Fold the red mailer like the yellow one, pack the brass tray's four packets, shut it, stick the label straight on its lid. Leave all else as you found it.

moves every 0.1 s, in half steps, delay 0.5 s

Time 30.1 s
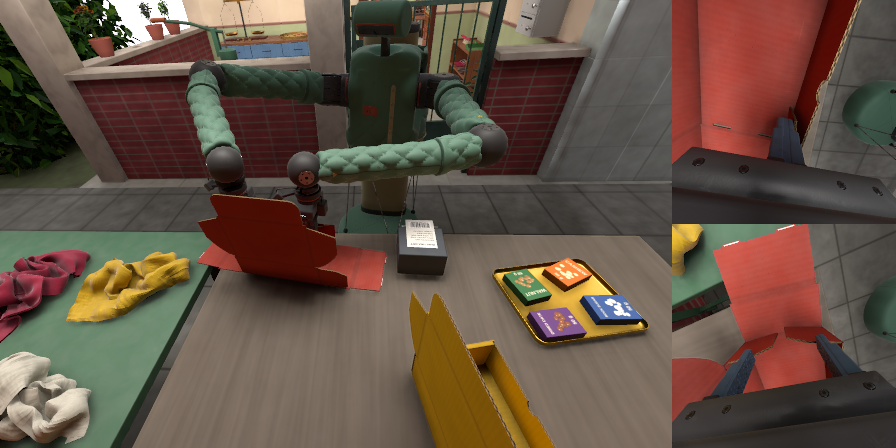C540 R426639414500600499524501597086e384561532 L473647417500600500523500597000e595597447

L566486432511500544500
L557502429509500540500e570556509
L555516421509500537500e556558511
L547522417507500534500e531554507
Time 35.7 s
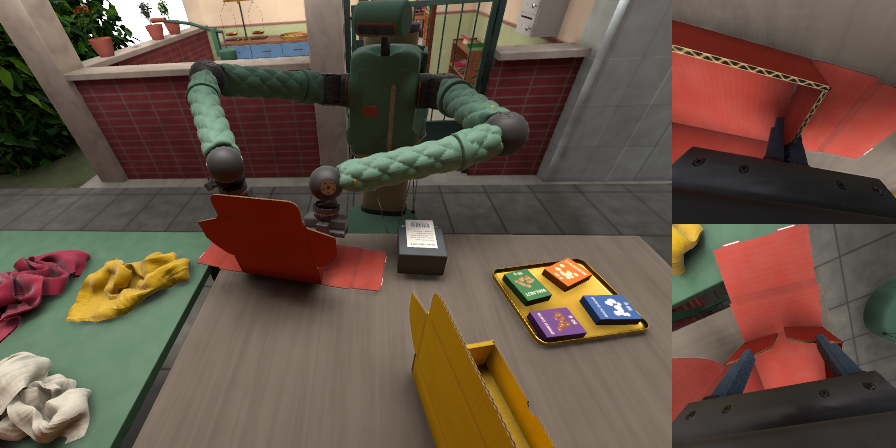C540 R426639414500600499523501597086e384561532 L481653398492595470597501477003e606589447

hold
hold
R501528499 L503506497499500501510
R503528500500500500490 L503502497
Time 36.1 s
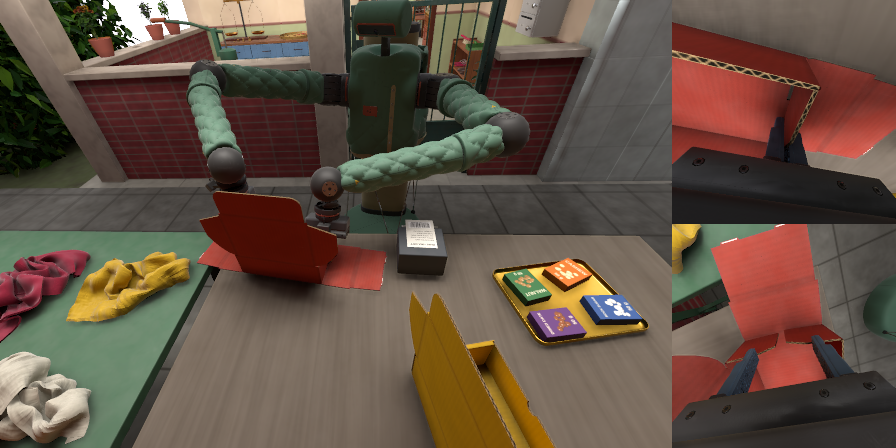C540 R427640414500600500524500597075e385562531 L483653397493595471597500476003e607590447

hold
R503526500503500500500
hold
hold
hold
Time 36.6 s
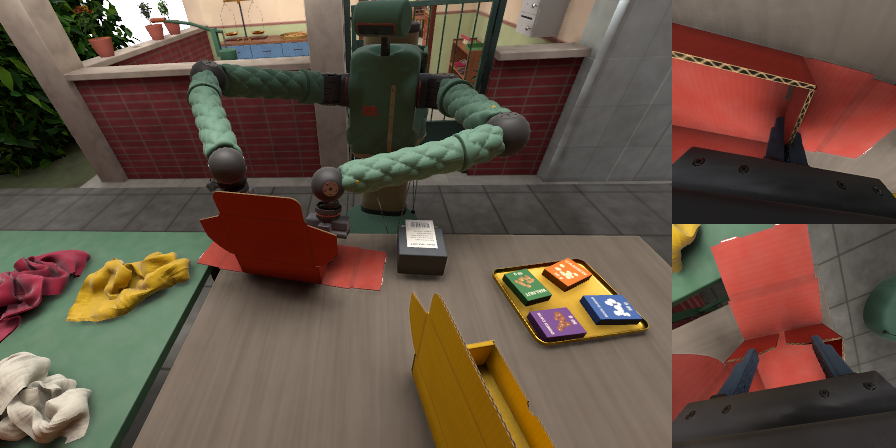C540 R427640414500600500525500597072e386562530 L483654397493595471597500476010e607590447

L501500499500500500487
hold
hold
hold
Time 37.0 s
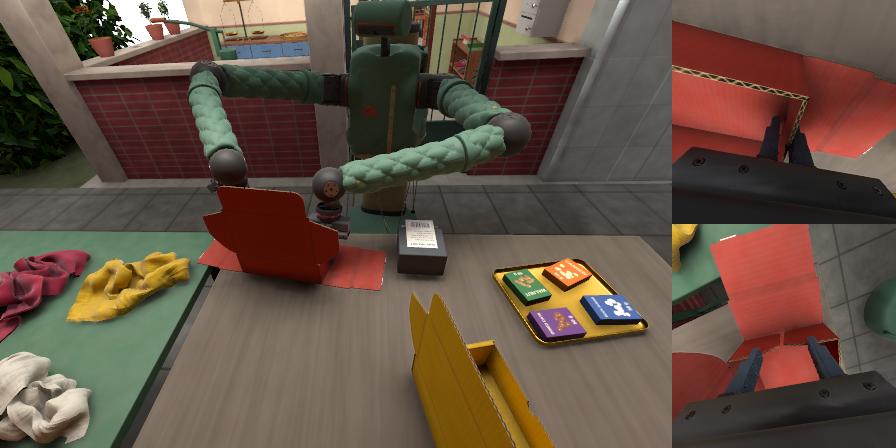C540 R427640413500600500525500597063e386562530 L483654397492595471597501476012e608590447

hold
hold
R504518502
R504510502
R504488499e509496492
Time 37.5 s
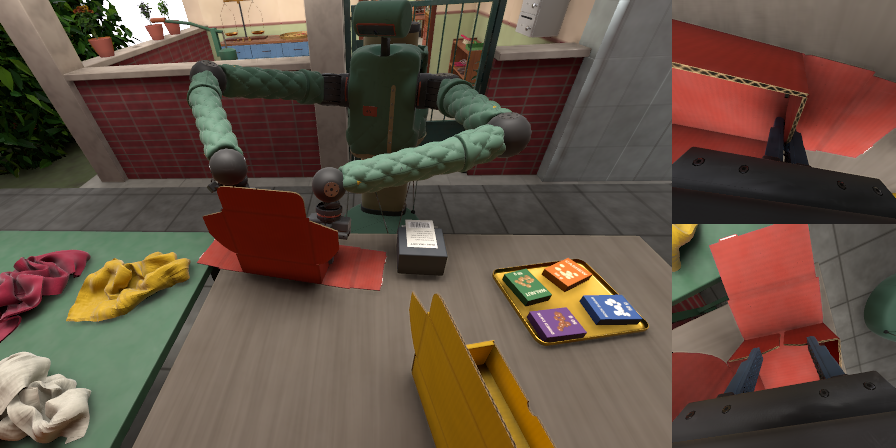C540 R427640413500600500525500597063e386562530 L483653397493595470597500476003e608590447

R497464497500496500500e506490497
R477444499492480500500e489488518
R454440506485462498500e470494541
R439450510479450498500e456508553 L503502503500500503500
R437464508475444499460e452520557 L503500503502500509500
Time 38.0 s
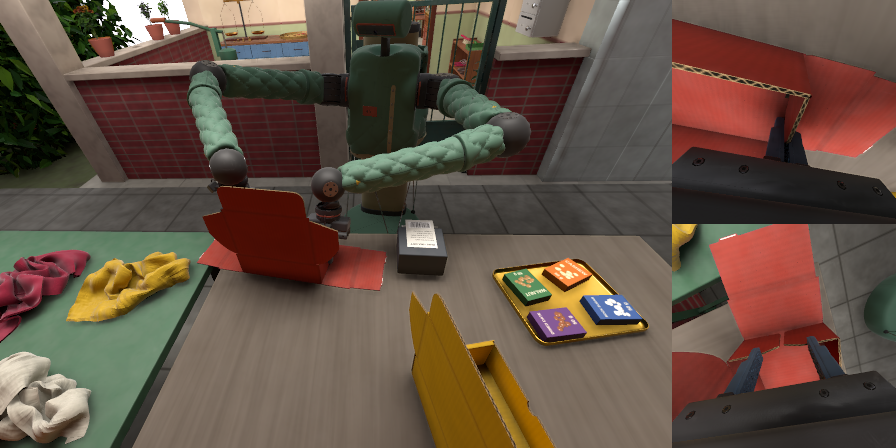C540 R427640413500600500525500597063e386561530 L483653397493595470597500476002e608590447

R437472508475442499460e453528556 L503502500502500514500
R436472510474442502460e455532557 L503502500503500519500
R439480507474444504460e461534549 L503502500505500520500
R439488504473444506476e464536546 L506502500505500520500
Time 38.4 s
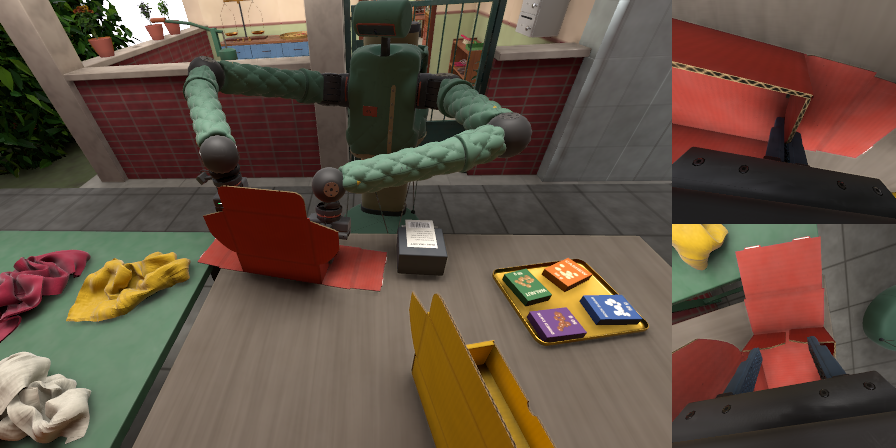C540 R423631413501600495511505599064e383559535 L483653397492595471597500475002e608590447

R438498500473444509500e468538542 L506502500505500520500
R441506497473446511500e473540535 L504502502503500519500
R441510494470446514500e474544534 L504502499503500516500
R441518491468448515500e477546529 L503502500502500511500
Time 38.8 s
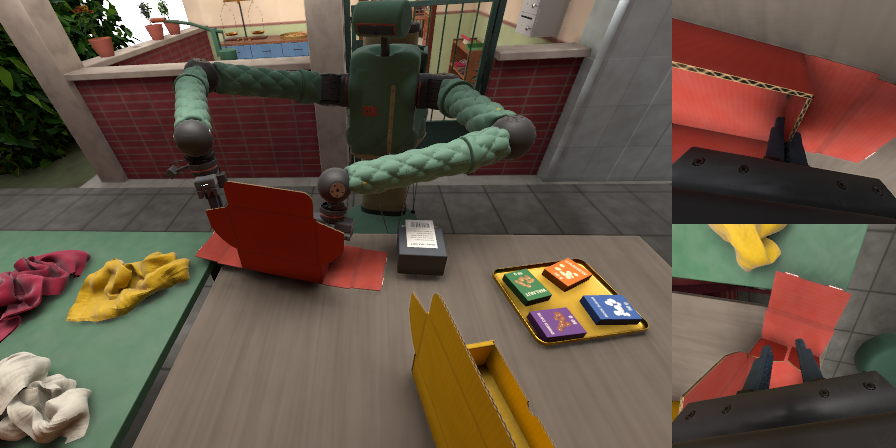C540 R409624415507597478471523593024e373563548 L483653397485595472597508476002e613592447

R444526492469450517500e480548526 L503502500501500507500
R449540492471450516500e483550520
R476556492478466512500
R506568492488484505500
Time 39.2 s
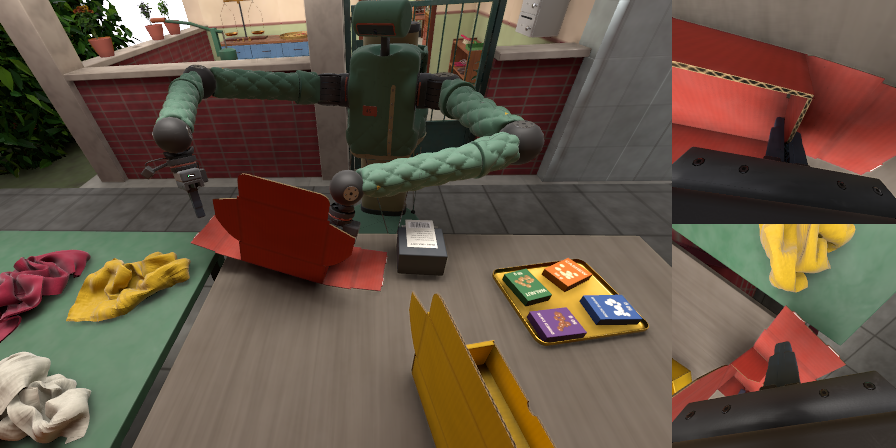C540 R396623415513592464436536568000e365570559 L484653397472593476595522476002e620597448

R536552492
R546530491 L501502501
R540512491499500499500 L500502503497500494500
R530512494499500493500e505508485 L497502503495500486500
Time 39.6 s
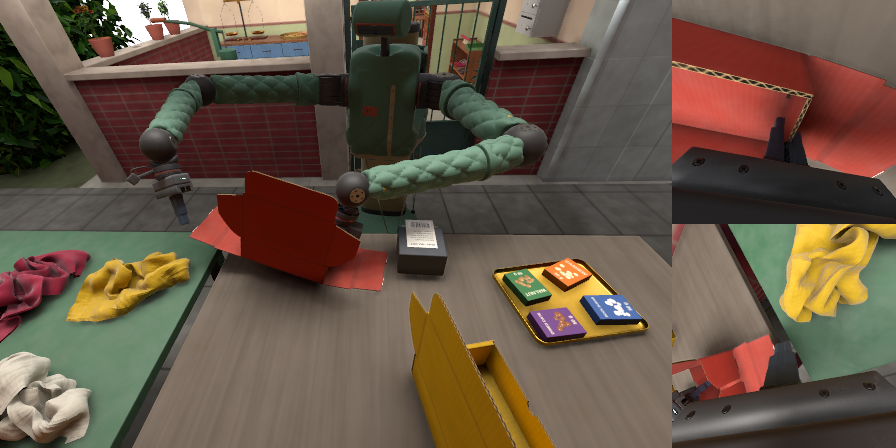C540 R384628413520585451413538531000e360580566 L484653396467592477593527476002e622599448

R524506497498500489500e503508489 L496502504494500478500
R529500496496500487500e503508489 L496502504494500476500
R536492492495500486500 L497502503494500476500
R543486491496500487510 L497502503494500478500
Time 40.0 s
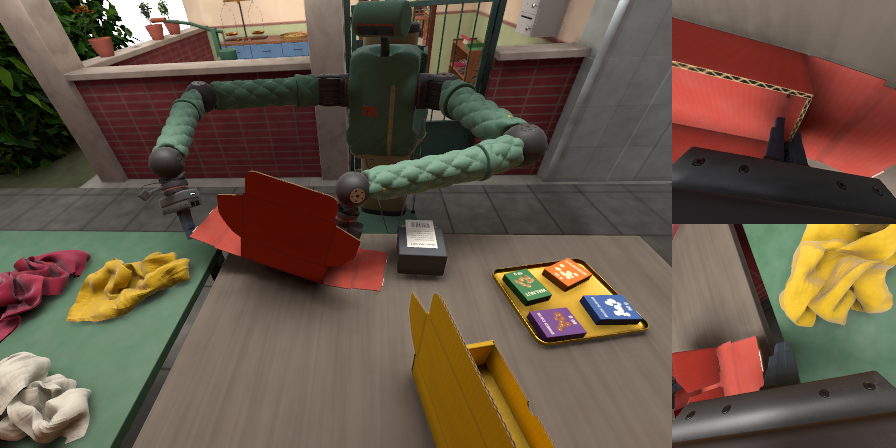C540 R389639410522582448410538523000e360585564 L484653396468592477593527476002e621598448

R550472490498500491500 L499502501495500486500
R554458489499500496534 L501502501498500491500
R559460487497500494500e513482475
R559474487498500489529 L501502501
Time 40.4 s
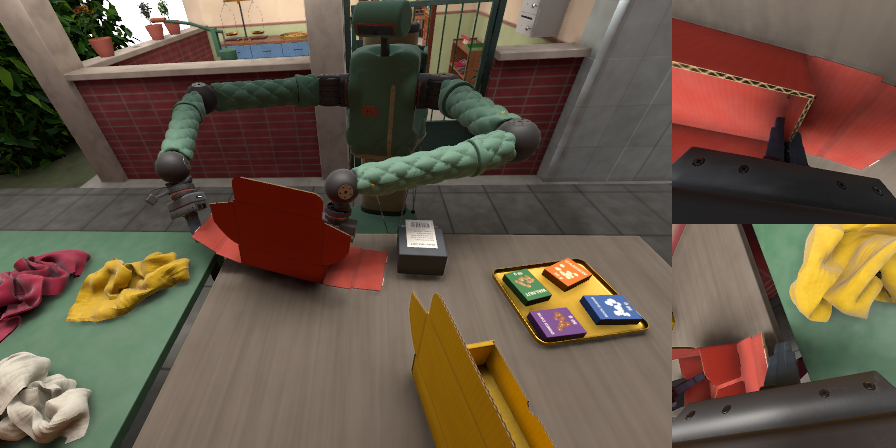C540 R393641409527580447413544522000e360586563 L484653397481594473596513476002e615594448

R559492487497500484500
R559506487495500480510
R553516490
R544520492499498496496e510508478
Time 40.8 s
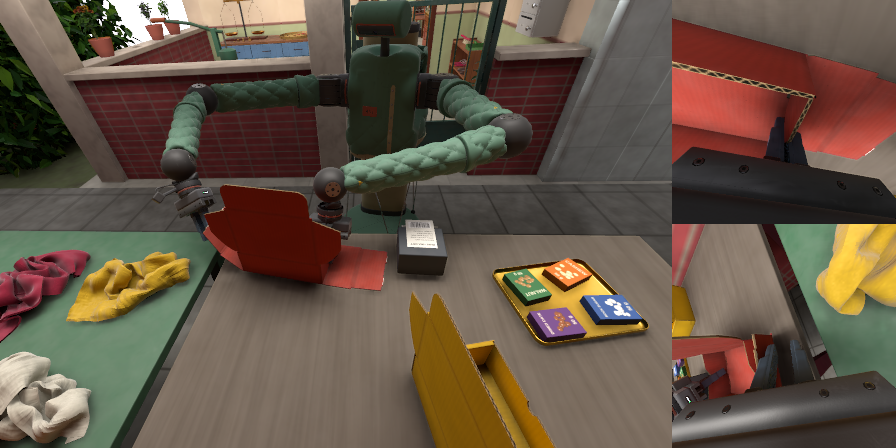C540 R405634406533577445416551521034e362585560 L483653397491595471597501475002e609590447

R537524493500498503500
R531530493501500507486
R524534497504500513500 L501502501500500500500
R520534498505500520495
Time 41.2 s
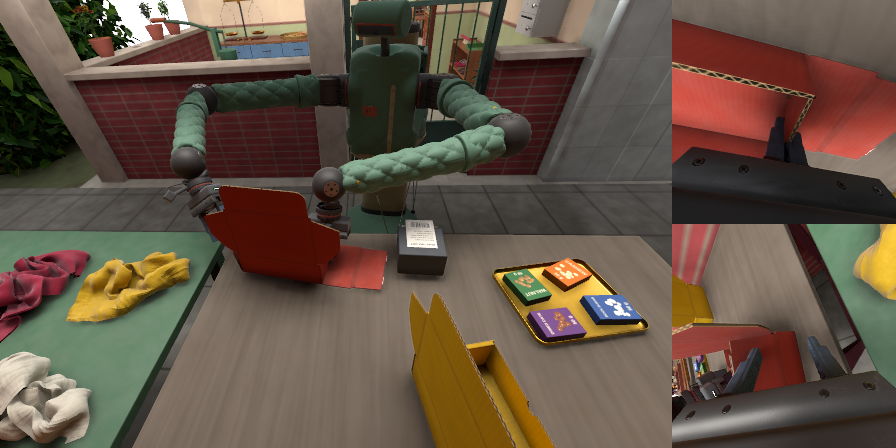C540 R415633404540572443422559520064e363587558 L483653397492595470597500475002e608590447

R513538499507500529500e523470463
R508540500511500536500e529460458
R508548500512500540500e534464451
R513558499514498542500e538466447
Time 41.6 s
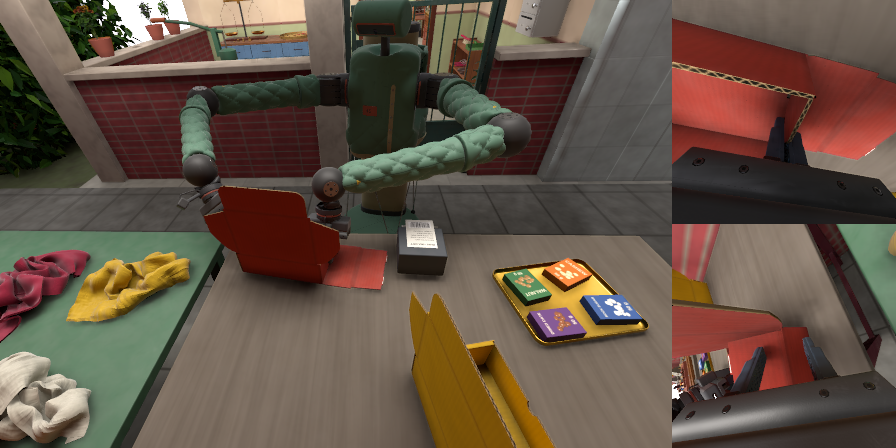C540 R423637402541571443422560519051e364587554 L483653397492595470597500475002e608590447

R509542498511498542500
R504530502511500542500 L503502500
R504524502511502542500
R501514501509500537460
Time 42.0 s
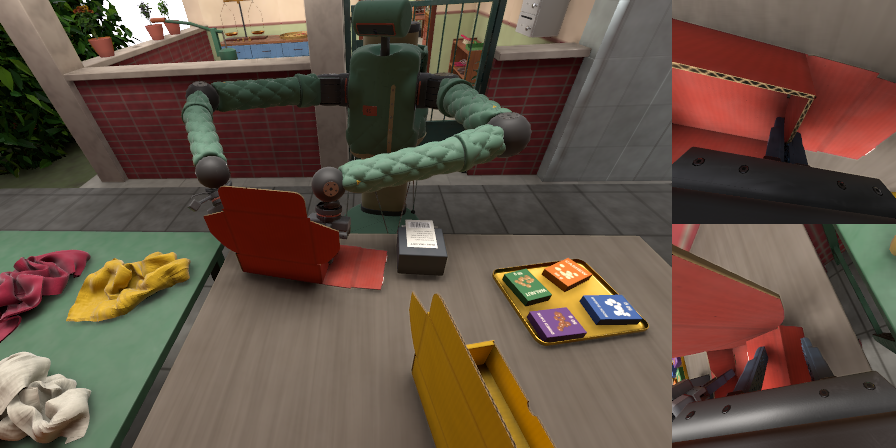C540 R425641401528579445414546522046e368581549 L483653397492595470597500475003e608590447

R493506504506500524460
R484504506504500510460
R486500505501500501460
hold
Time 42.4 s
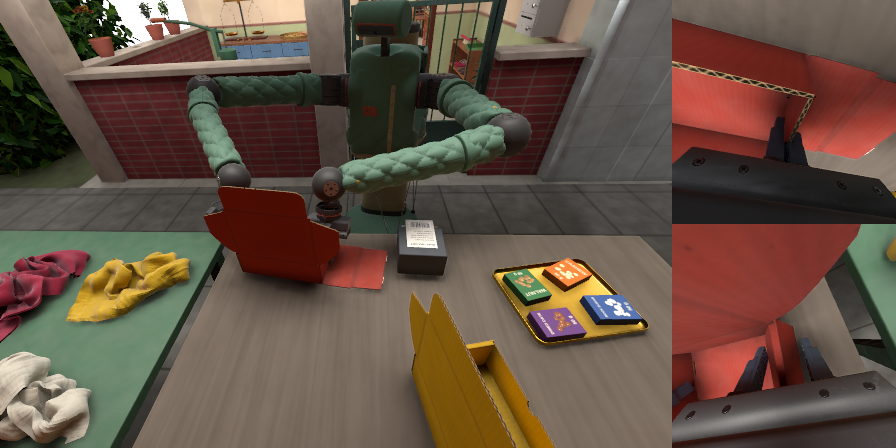C540 R427651401502588453404514524047e377572538 L483653397492595470597500475002e608590447

R494502503500502503500
hold
hold
hold
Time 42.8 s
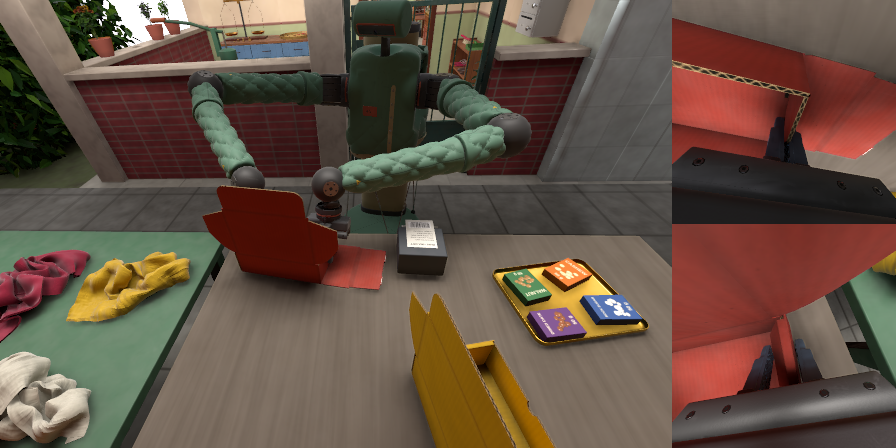C540 R426653401489589456403500524028e379570535 L483653397492595470597500475003e608590447

hold
hold
hold
hold
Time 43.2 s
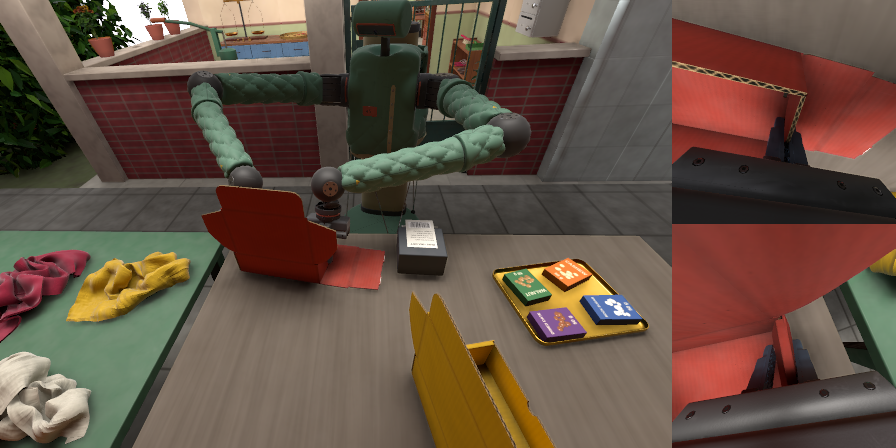C540 R425653402490589456403501524025e378570536 L483653397492595470597500475003e608590447

hold
hold
hold
R494500503
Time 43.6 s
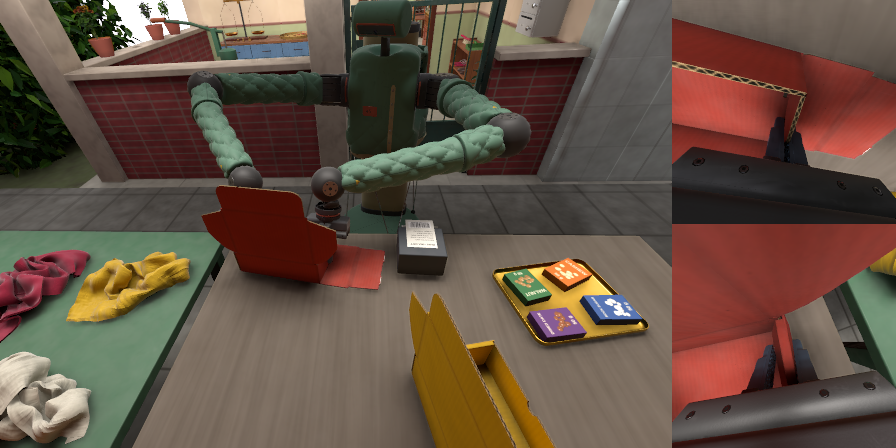C540 R425653402491589456403502524025e378570536 L483653397492595470597500475003e608590447

R493500501
R493500501
hold
hold
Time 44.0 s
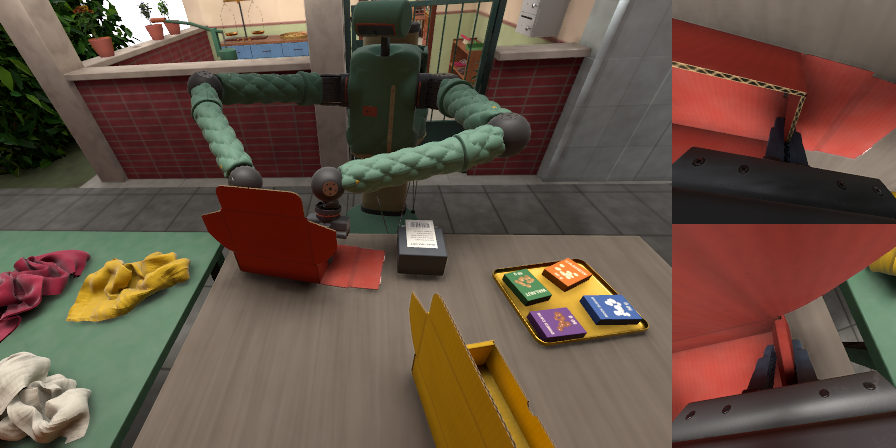C540 R425653402491589456403502524024e378571536 L483653397492595470597500475003e608590447

hold
R490502504
R487502504e504496496
hold
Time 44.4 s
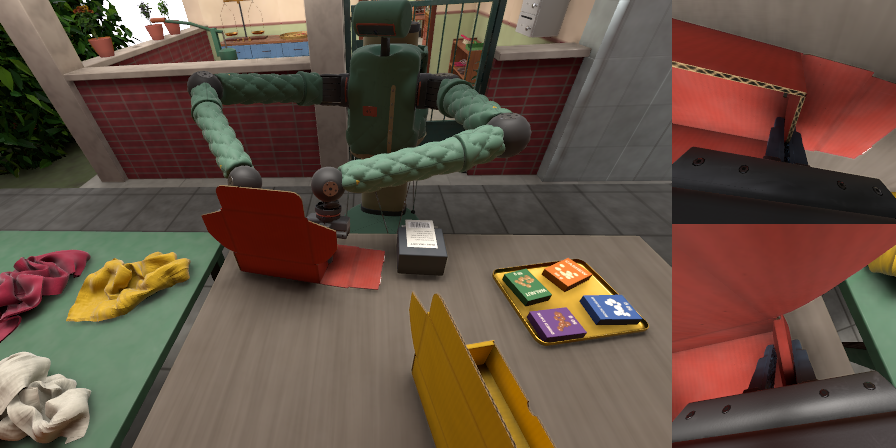C540 R425653402491589456403502524023e378571536 L483653397492595470597500475003e608590447

hold
R491500502
hold
hold
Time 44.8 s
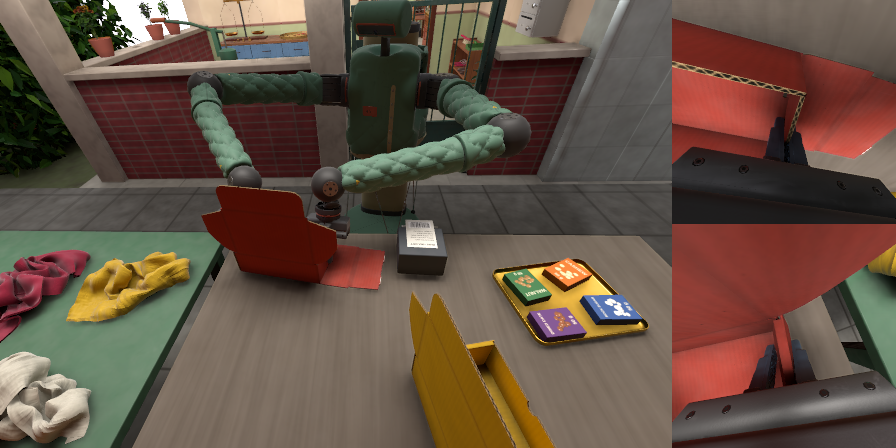C540 R425653402491589456403502524022e378570537 L483653397492595470597500475003e608590447

R496500501502500509515
R497500500502500514500
R500502500503500521500
R501500501506500524500
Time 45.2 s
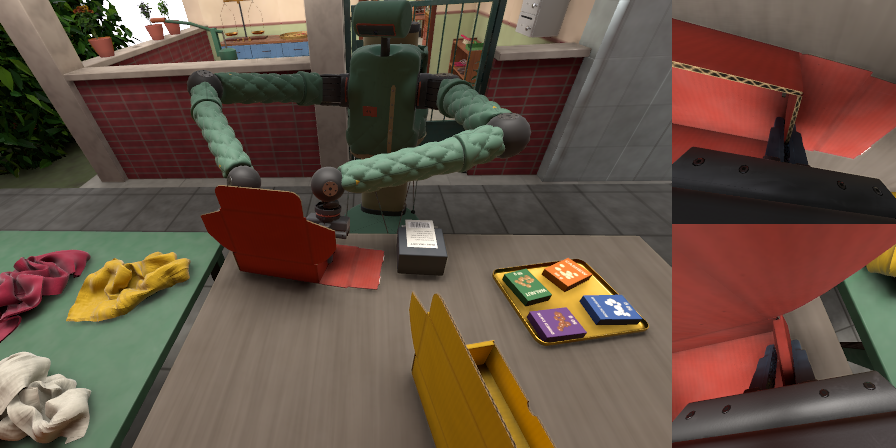C540 R424653402491589456403502524021e378570537 L483653397492595470597500475003e608590447

R500500503505500517500
hold
R499502501
R499502501501500501463
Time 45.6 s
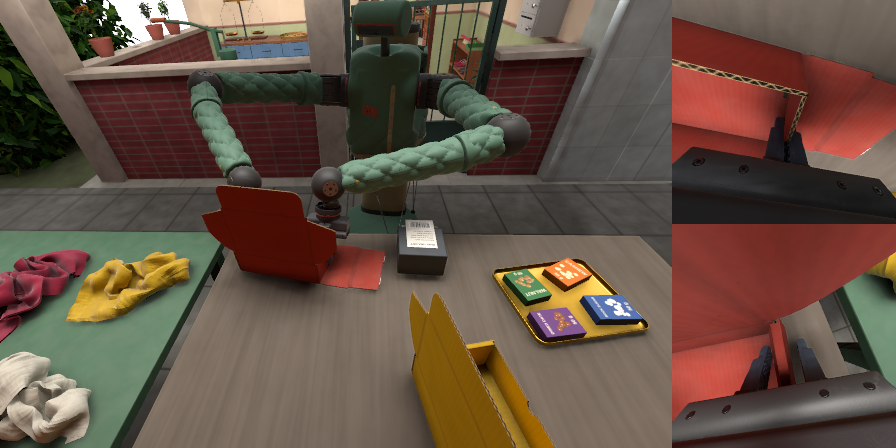C540 R423653402486589457403496524037e380568535 L483653397492595470597500475003e608590447

hold
hold
hold
R500504500499502501500
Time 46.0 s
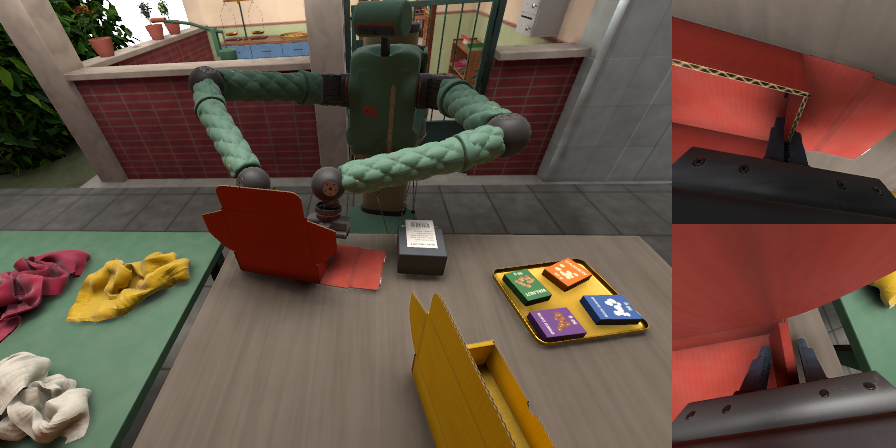C540 R424653402477588459404487524037e382566532 L483653397492595470597500475003e608590447

R500504500497502497500
R499504501498500491500
R494504503496500487500
R493502504495502488500
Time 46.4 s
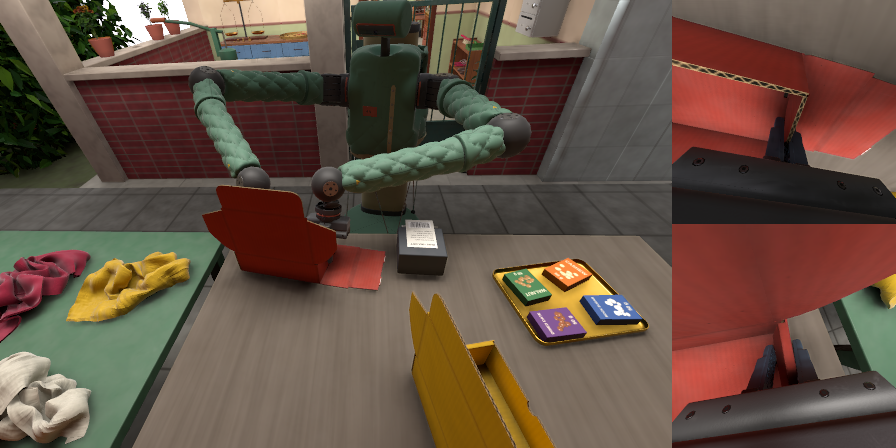C540 R424652402478589459404487524022e382566533 L483653397492595470597500475003e608590447

R491502502497502494500
hold
hold
R503506500500498500505e506500492 L504502499500500500505
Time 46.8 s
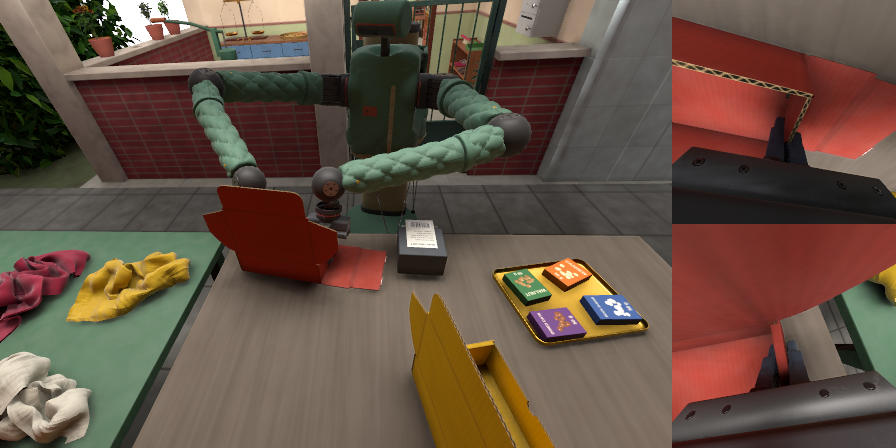C540 R424653402484589458403494524011e380568534 L483653397492595470597500475002e608590447

R508512500 L504502499
R510520499
R508528500
R507534502
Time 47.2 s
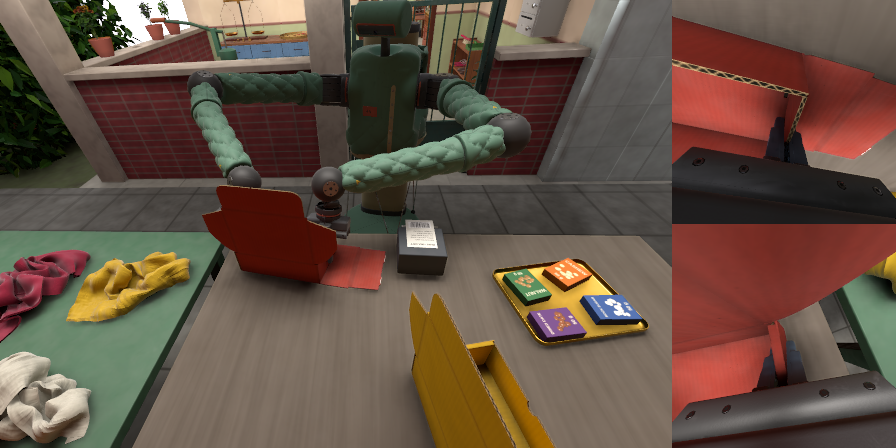C540 R423653402489589456403500525009e378570536 L483653397492595470597500475003e608590447

R506540500
R506546500
R507550499
R507550499
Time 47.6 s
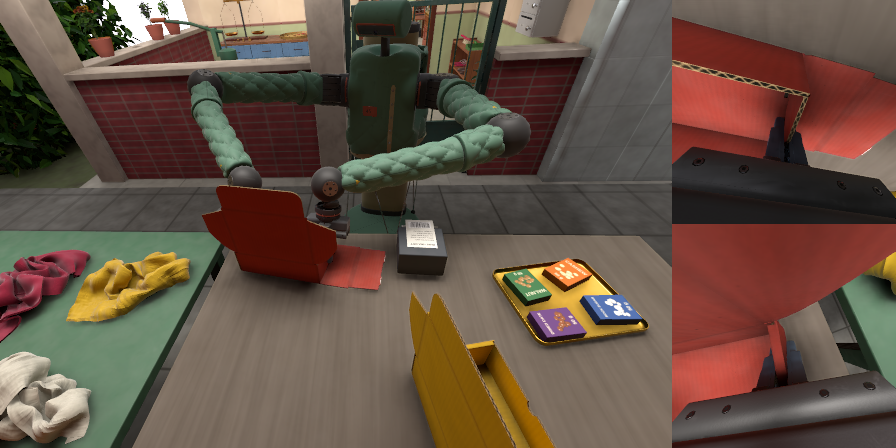C540 R423653402488589456403499525010e379569536 L483653397492595470597500475003e608590447

hold
hold
hold
R506534497494498500490 L503502500500500500490
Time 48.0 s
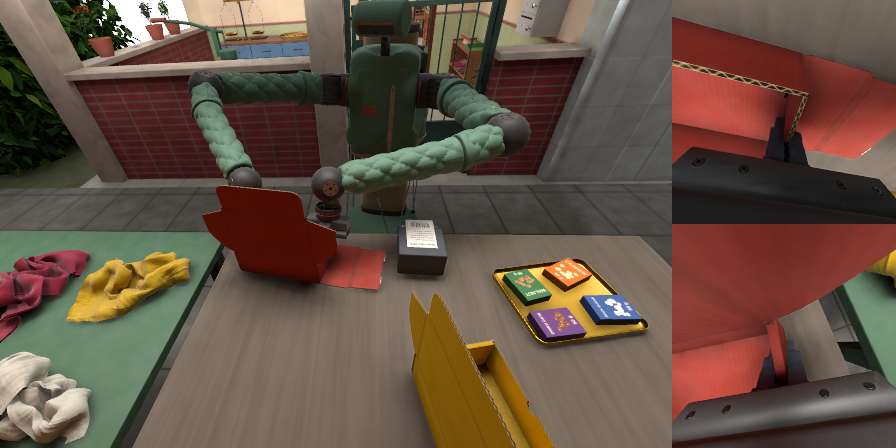C540 R423654402488590458403499525010e379570535 L483653397492595470597500475003e608590447

R507522496 L503502500500500500519
R507512496
R507502496e500500500 L504498502
R507500496 L504472510
L505446517e506468503
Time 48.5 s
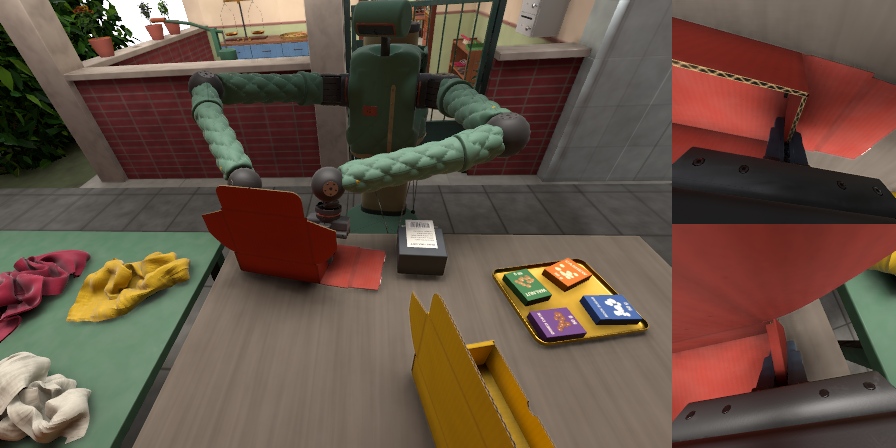C540 R423654402488590458403499525010e379571535 L483653397492595470597500475003e608590447

L507422526
L514412528500500503500
R500502497494502497500 L536418507498498510500
R499502493493502493500 L562434482496498520500
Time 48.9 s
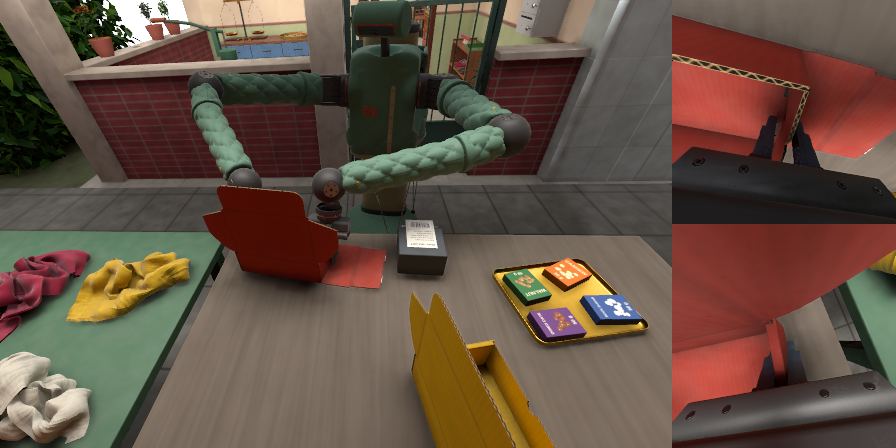C540 R424654402489590458403500524009e379570535 L483652397492595470597500475022e609590447

R499500487492502488500 L577452463496498525500e597506512
R497502484491500484500 L583456455496498528478e604510516
R495502483491500481500 L580466449494500527500
R492500483490500480500 L578480443495500524500
